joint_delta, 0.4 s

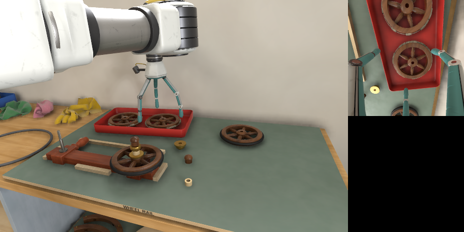R joints 89 21 -93 48 -89 86 -123, 704 -120 78, 0 0 -100, 87 -50 0, 165, tips 0 -90 199, 77 44 200, -77 45 199. Torso joints 376. Base. Camera -74 -492 415, 86 34 -38, 35 -94 -6

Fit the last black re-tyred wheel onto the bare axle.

R499607503519500501460499t500501500i501501500m500500500 B500500500
